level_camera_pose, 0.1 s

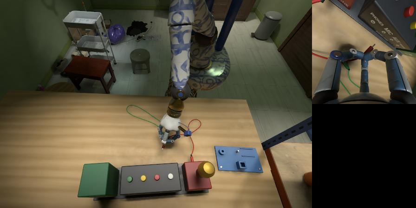R 38 644 215, -20 85 -49, -96 -26 -5, 0, tips 0 -8 133, 5 4 130, -8 7 134. Base. Camera 1516, -1 84 55, 100 1 0
R509661304480585451404474495000t500500500i500500500m500500500 B500500500

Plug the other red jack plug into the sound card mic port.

R505663301487583446406473480009t500517486i484490485m521486479
